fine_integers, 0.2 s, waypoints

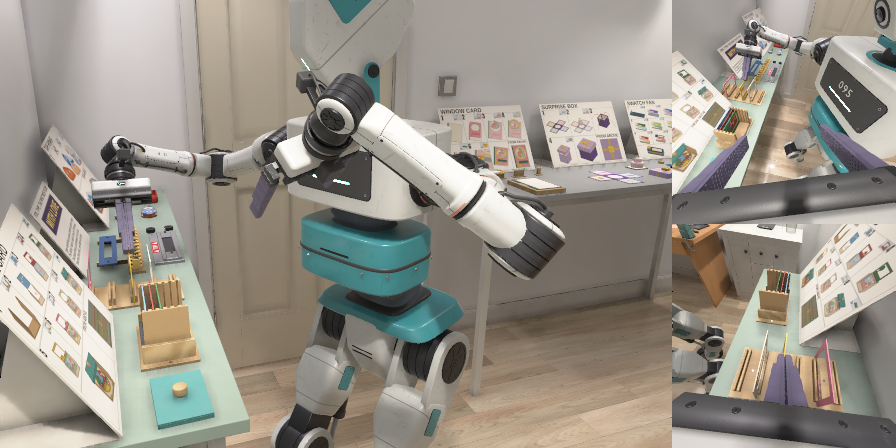R 393 -391 113, 31 63 -71, 90 -44 0, 1. L 339 94 320, -29 -70 -65, -96 19 22, 128. Base. Camera 986 794 579, -70 -65 -31, -68 73 1
39291,-39094,11345,-21944,-13594,-9060,62,33906,9380,32027,15640,-17165,4619,12800,0,0,0

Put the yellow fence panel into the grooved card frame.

39394,-38973,14009,-21955,-13609,-9082,0,33906,9390,32031,15640,-17165,4620,12800,0,-1,1
